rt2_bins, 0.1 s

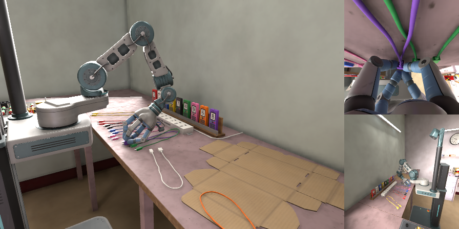R 302 -71 27, -76 7 -65, -52 -66 54, 15, tips 0 -24 156, 16 0 153, 0 10 152, -10 0 152. Base. Camera -41 -921 416, 54 79 -30, 83 -56 1

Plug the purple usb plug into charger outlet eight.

0 128 128 128 128 128 128 255 128 135 123 118 128 120 128 118 120 137 128 120 128 128 128
